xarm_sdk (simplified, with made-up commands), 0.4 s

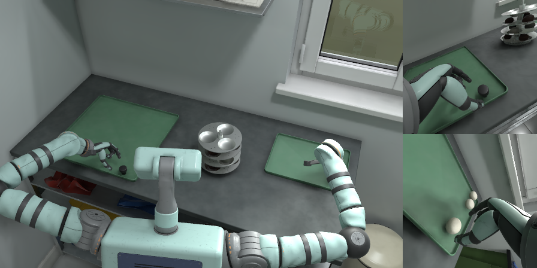R 546 -542 59, -8 -29 -95, 97 -26 0, 36, tips 13 6 104, 13 73 105, 6 37 62. L 491 269 68, -12 -46 -88, -97 26 0, 33, tips 13 -8 104, 13 -70 105, 5 -36 62. Base. Camera -476 -177 1155, 73 9 -68, 12 -99 0
right.set_servo_cartesian([545.7, -542.2, 59.4, -180.0, 17.5, 74.8])
right.set_gripper_position(385)
right.move_thumb(12.9, 5.8, 104.5)
right.move_index(12.9, 72.7, 105.0)
right.move_middle(5.7, 37.0, 61.9)
left.set_servo_cartesian([490.8, 269.5, 67.7, 179.9, -28.4, -105.0])
left.set_gripper_position(347)
left.move_thumb(12.7, -7.9, 104.1)
left.move_index(12.9, -70.5, 105.4)
left.move_middle(5.1, -36.4, 62.1)
base.move(0.0, 0.0, 0.0)

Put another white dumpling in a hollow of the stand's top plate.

right.set_servo_cartesian([546.1, -541.5, 53.7, -180.0, 17.4, 74.8])
right.set_gripper_position(348)
right.move_thumb(12.9, 8.8, 104.5)
right.move_index(12.9, 68.7, 105.0)
right.move_middle(5.7, 36.9, 61.7)
left.set_servo_cartesian([490.7, 268.8, 67.5, 179.9, -28.3, -105.0])
left.set_gripper_position(350)
left.move_thumb(12.8, -7.5, 104.1)
left.move_index(12.9, -70.7, 105.4)
left.move_middle(5.2, -36.4, 62.2)
base.move(0.0, 0.2, 0.0)
